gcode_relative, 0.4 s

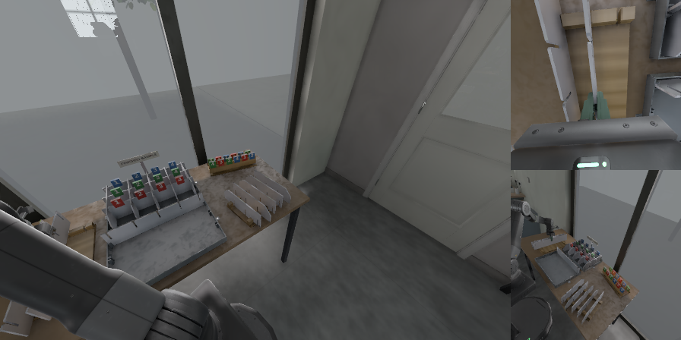R 627 201 94, 0 0 -100, -25 -97 0, 4. Base. Head -49 38. Camera -110 -63 702, 52 -59 -62, -75 -66 0

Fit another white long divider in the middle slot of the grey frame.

G91 G1 X-20.0 Y-36.1 Z56.7 A-0.1 B0.1 C10.4 S0.4
